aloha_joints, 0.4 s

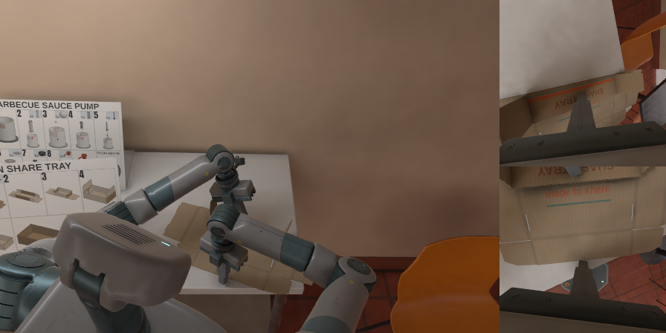R joints 59 14 -84 108 -115 99 103, 445 17 13, -8 -4 -100, -21 -98 5, 0. L joints 47 13 -42 78 -116 97 47, 633 21 26, -14 -42 -90, 10 -91 41, 0. Torso joints 824. Camera -116 -219 1165, 64 21 -74, 36 -93 5
[0.821, 0.231, -0.742, 1.354, -2.022, 1.685, 0.817, 0.00, 1.033, 0.240, -1.459, 1.881, -2.002, 1.734, 1.799, 0.00, 0.824]

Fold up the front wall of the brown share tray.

[0.818, 0.231, -0.746, 1.351, -2.026, 1.684, 0.817, 0.00, 1.044, 0.243, -1.452, 1.901, -2.009, 1.744, 1.818, 0.00, 0.823]
